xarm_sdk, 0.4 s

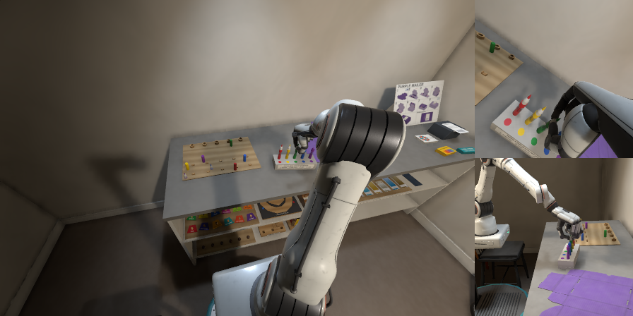R 628 -349 916, 4 -6 -100, 98 -17 5, 0, tips 24 50 153, 27 78 157, 10 64 89, -15 61 79, -32 59 72. Base. Camera 20 136 1520, 70 -17 -69, -24 -97 0
arm.set_servo_cartesian([628.4, -348.5, 915.5, 177.1, 3.1, 79.8])
arm.set_gripper_position(0)
arm.move_thumb(24.3, 49.8, 153.3)
arm.move_index(26.5, 77.6, 156.9)
arm.move_middle(9.6, 64.4, 88.8)
arm.move_ring(-14.7, 61.1, 79.4)
arm.move_little(-31.8, 58.9, 72.4)
base.move(0.0, 0.0, 0.0)

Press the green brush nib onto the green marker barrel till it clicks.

arm.set_servo_cartesian([624.8, -347.1, 892.6, 177.3, 3.0, 79.9])
arm.move_thumb(25.8, 59.3, 150.4)
arm.move_index(28.2, 67.5, 152.1)
arm.move_middle(9.6, 64.4, 88.7)
arm.move_ring(-14.9, 61.5, 79.0)
arm.move_little(-31.2, 58.8, 72.7)
base.move(0.0, -0.1, 0.0)
